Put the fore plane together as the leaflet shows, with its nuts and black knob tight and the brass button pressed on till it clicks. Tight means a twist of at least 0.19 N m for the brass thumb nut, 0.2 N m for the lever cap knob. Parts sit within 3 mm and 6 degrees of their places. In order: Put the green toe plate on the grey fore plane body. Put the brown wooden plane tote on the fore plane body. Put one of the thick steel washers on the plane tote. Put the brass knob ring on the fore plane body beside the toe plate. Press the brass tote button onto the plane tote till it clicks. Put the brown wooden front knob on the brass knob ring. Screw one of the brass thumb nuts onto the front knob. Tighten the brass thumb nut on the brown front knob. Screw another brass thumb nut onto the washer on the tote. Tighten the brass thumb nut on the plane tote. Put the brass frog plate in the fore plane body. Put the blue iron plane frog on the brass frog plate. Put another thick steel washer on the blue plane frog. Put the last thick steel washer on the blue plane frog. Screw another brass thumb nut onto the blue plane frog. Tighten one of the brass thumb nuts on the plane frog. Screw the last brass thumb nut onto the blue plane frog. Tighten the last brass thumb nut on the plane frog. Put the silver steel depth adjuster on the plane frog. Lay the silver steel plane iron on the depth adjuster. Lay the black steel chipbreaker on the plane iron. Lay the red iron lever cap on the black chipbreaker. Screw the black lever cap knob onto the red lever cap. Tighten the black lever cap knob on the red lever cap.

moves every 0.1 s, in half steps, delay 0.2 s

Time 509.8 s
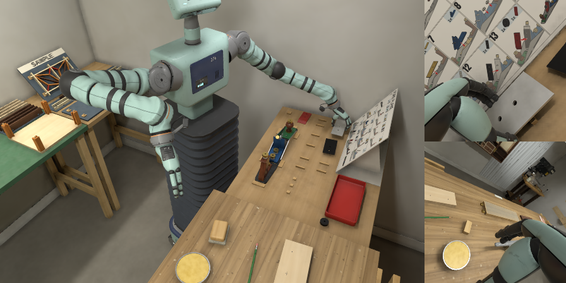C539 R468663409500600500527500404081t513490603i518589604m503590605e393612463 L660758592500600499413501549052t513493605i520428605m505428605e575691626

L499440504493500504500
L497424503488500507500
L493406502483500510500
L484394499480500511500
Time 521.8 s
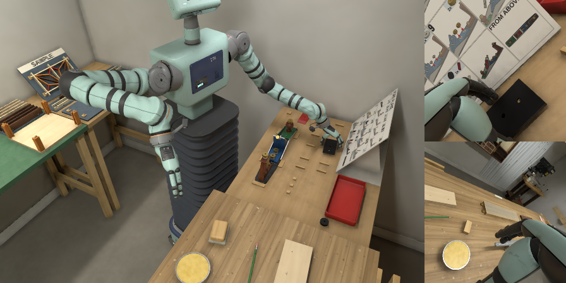C539 R467664409501600500527500404081t513490603i518589604m503590605e393612463 L639764558501600499408501540068t513501604i520421605m505420606e562705615

Lt500497500i500503500m500502500
Lt500495500i500505500m500505500
Lt500495500i500505500
Lt500495500i500505500m500505500
Lt500495500i500505500m500505500
Lt500495500i500501500m500505500
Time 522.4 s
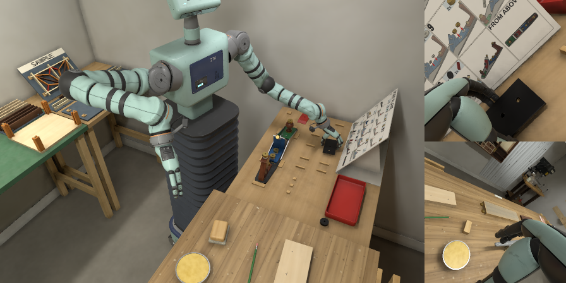C539 R467664409501600500527500404081t513490603i518589604m503590605e393612463 L639764558501600499408501540057t513496604i520426605m505426606e562705615

Lt500499500m500500499
Lt500495500i500502500m500501499
Lt500491500i500505500m500503499
Lt500488500i500507500m500506500
hold
Lt501488500m500506500
Li499507500
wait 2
Lt501482498i500510500m500509499
Lt501476496i499512499m500512498
L499494502t501475496i499513499
L499492502
L499488502
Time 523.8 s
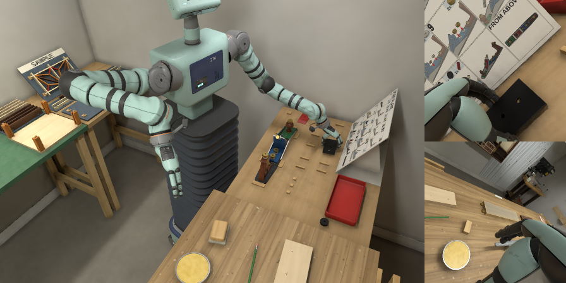C539 R467664409501600500527500404081t513490603i518589604m503590605e393612463 L639764558501600499408501540052t513493605i520428605m505428605e562705615

L499484502
L498486501
L498492501
L499494502
